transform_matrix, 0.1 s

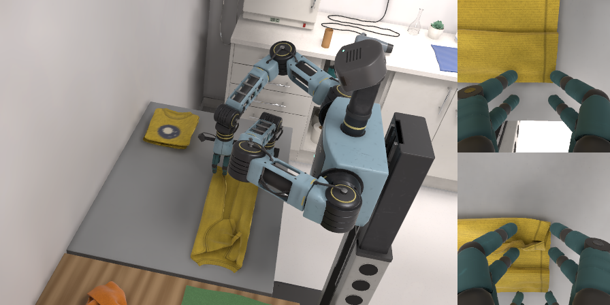R 419 -181 39, 0 0 -100, 0 -100 0, 39, tips 19 -28 131, 19 28 131, -19 28 131, -19 -28 131. L 277 -182 38, 0 0 -100, 1 -100 0, 39, tips 19 28 131, 19 -28 131, -19 -28 131, -19 28 132. Base. Camera 274 1063 1152, 8 -76 -64, -98 -18 10
right matrix: 1.000 0.004 -0.003 0.419 0.004 -1.000 -0.001 -0.181 -0.003 0.001 -1.000 0.039; gripper: 0.039; thumb: 0.019 -0.028 0.131; index: 0.019 0.028 0.131; middle: -0.019 0.028 0.131; ring: -0.019 -0.028 0.131
left matrix: 1.000 0.006 0.003 0.277 0.006 -1.000 0.004 -0.182 0.003 -0.004 -1.000 0.038; gripper: 0.039; thumb: 0.019 0.028 0.131; index: 0.019 -0.028 0.131; middle: -0.019 -0.028 0.131; ring: -0.019 0.028 0.132
base: 0.000 0.000 0.000

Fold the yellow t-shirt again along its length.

right matrix: 1.000 0.004 -0.003 0.418 0.004 -1.000 -0.001 -0.179 -0.003 0.001 -1.000 0.036; thumb: 0.019 -0.027 0.131
left matrix: 1.000 0.006 -0.001 0.276 0.006 -1.000 0.002 -0.181 -0.001 -0.002 -1.000 0.035; thumb: 0.019 0.027 0.131; middle: -0.019 -0.027 0.131
